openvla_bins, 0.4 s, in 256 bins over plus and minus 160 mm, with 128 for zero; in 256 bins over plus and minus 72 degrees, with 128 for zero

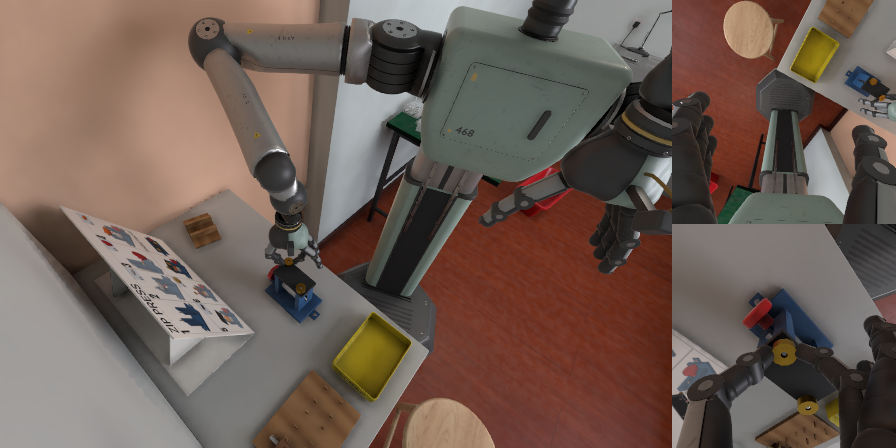R -124 94 817, -11 65 75, 97 -7 21, 18, tips 0 -18 144, 23 78 145, 0 17 146, -23 79 144. L 279 13 414, -12 64 76, -95 -29 9, 126, tips 0 76 145, 23 -74 147, 0 -74 147, -23 -74 147. Base. Camera 1560, 13 -64 -75

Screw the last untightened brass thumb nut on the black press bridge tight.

128 128 127 120 173 180 6 128 128 128 128 128 128 128 130 128 128 128 128 128 128 128 128 128 128 255 128 128 128 128 128 128 128 128 128 128 128 128 128 128 128
